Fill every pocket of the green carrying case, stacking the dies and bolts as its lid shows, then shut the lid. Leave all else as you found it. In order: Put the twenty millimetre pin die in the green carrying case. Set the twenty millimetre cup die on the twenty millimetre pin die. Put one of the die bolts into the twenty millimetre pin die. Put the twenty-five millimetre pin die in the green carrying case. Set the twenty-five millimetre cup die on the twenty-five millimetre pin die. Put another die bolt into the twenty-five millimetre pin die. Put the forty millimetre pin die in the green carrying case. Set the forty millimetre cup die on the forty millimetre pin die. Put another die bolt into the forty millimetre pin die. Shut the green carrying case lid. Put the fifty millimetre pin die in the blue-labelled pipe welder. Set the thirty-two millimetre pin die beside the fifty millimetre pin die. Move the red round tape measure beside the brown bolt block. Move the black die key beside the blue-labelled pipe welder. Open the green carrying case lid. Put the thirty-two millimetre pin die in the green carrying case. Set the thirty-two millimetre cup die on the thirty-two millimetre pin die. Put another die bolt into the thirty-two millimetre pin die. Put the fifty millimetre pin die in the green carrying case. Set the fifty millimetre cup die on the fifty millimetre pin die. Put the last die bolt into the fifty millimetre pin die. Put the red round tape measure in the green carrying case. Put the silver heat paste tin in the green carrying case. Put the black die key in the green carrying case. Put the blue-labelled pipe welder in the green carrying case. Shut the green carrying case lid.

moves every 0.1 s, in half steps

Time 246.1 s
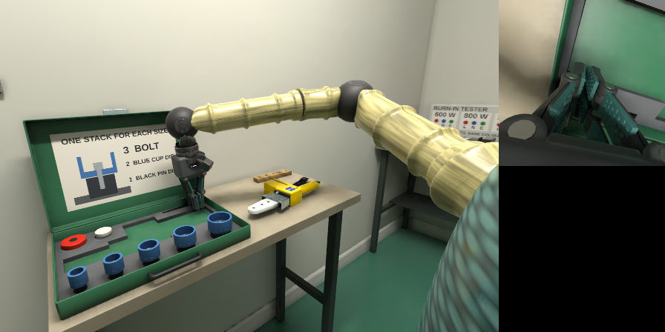C516 R460577423507600505421508439005e575508439

R500498500500500500508
hold
hold
R501500498
hold
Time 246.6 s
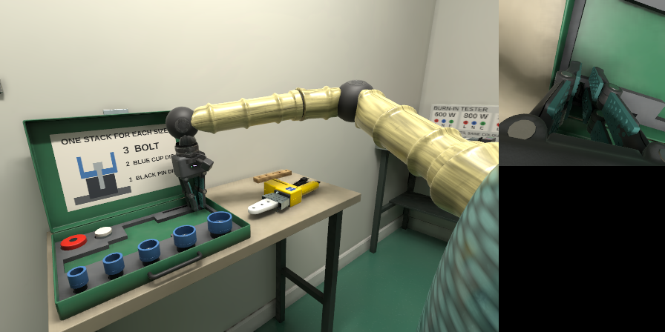C516 R461577423507600505421508439014e575508439

hold
hold
R500500500500500500486
hold
hold
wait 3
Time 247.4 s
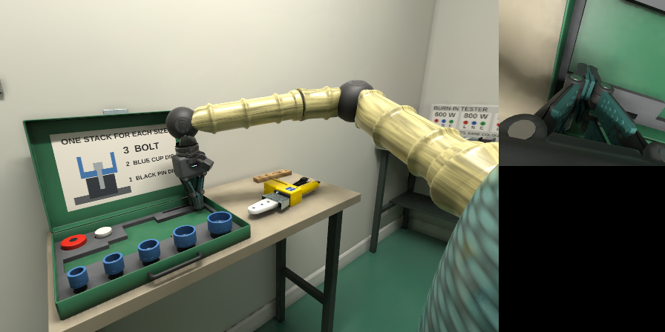C516 R461577424507600505421508439000e575508439

R499478497e498500499
R504456497500500500510
R525450490
R552454485499498502527
R585464494e587502509
